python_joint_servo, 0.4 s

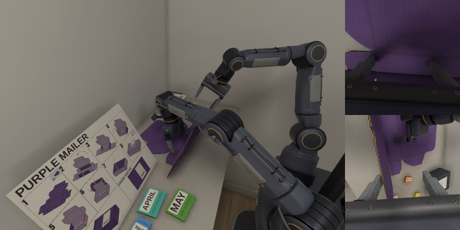R joints -10 16 24 88 -39 70 -50, 498 -112 204, 42 0 -91, 91 -1 42, 80. L joints -22 67 -5 37 -8 99 23, 568 13 17, -30 0 -95, 0 -100 0, 110. Torso joints 351. Base. Camera 261 641 628, 40 -74 -54, -88 -48 0
right.servo_j([-0.174, 0.283, 0.422, 1.536, -0.677, 1.216, -0.872])
right.gripper.move(0.080)
left.servo_j([-0.391, 1.171, -0.079, 0.643, -0.136, 1.735, 0.406])
left.gripper.move(0.110)
torso.move(0.351)
base.move(0.000, 0.000, 0.000)

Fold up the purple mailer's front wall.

right.servo_j([-0.178, 0.090, 0.433, 1.945, -0.665, 1.033, -0.710])
left.servo_j([-0.383, 1.181, -0.075, 0.668, -0.129, 1.724, 0.405])
torso.move(0.350)
